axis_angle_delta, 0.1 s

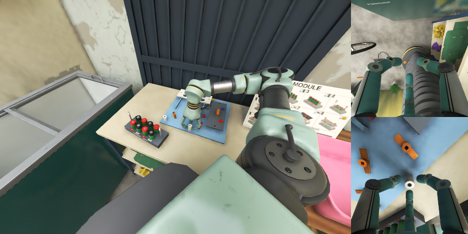R 374 -374 868, 0 0 -100, -65 76 0, 37, tips 0 -27 146, 23 13 147, -23 13 147. L 391 329 1064, -1 0 -100, 83 -56 -1, 39, tips 0 28 147, 24 -14 147, -24 -14 147. Base. Head -37 47. Camera 88 -49 1394, 54 -41 -73, -60 -80 0

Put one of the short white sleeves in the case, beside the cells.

right position: 0.0 0.0 -0.2; rotation: -0.15 -0.98 -0.10 0.1; gripper: 3.7; thumb: 0.0 0.0 0.0; index: 0.0 0.0 0.0; middle: 0.0 0.0 0.0
left position: 0.0 0.0 0.0; gripper: 3.9; thumb: 0.0 0.0 0.0; index: 0.0 0.0 0.0; middle: 0.0 0.0 0.0
base: 0.0 0.0 0.0
head: 0.1 -0.1
